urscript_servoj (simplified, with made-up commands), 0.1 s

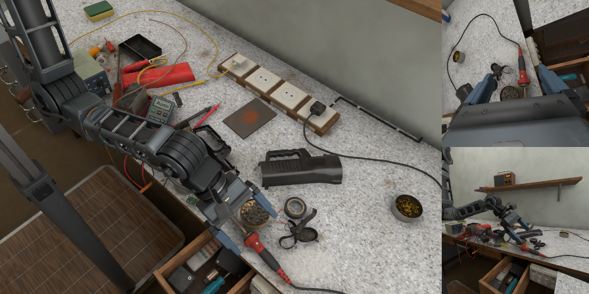R joints 140 14 -57 98 15 -62 -158, 328 -600 106, 17 -67 -73, -95 9 -30, 94. Torso joints 476. Camera 88 -732 766, 43 40 -81, 68 -73 1
servoj([2.4432, 0.2410, -1.0019, 1.7180, 0.2668, -1.0866, -2.7614])
rq_move(0)
set_torso([0.476])

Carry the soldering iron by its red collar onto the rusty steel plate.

servoj([2.4552, 0.2294, -0.9997, 1.7113, 0.2516, -1.0694, -2.7818])
